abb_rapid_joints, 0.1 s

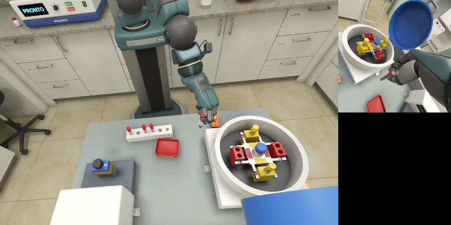R joints -16 27 107 10 -2, 614 177 247, 0 -3 -100, 95 31 -1, 9, tips 15 35 124, 24 57 126, 7 59 125. Torso joints 708. Base. Camera 900 64 669, -60 2 -80, 15 99 -8
MoveAbsJ [-16.4,27.3,106.6,9.8,-2.4], vmax, fine, tool0;
g_MoveTo 8.5;
Set_thumb [15.1,34.8,124.3];
Set_index [24.0,57.4,126.0];
Set_middle [6.7,59.2,125.5];
Set_torso [707.9];
Set_base [0.0,0.0,0.0];

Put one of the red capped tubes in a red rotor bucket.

MoveAbsJ [-19.5,33.7,94.9,14.4,-2.2], vmax, fine, tool0;
g_MoveTo 0.0;
Set_thumb [15.8,42.0,122.1];
Set_index [23.0,53.1,124.7];
Set_middle [6.6,56.8,124.0];
Set_base [-0.1,0.0,0.0];
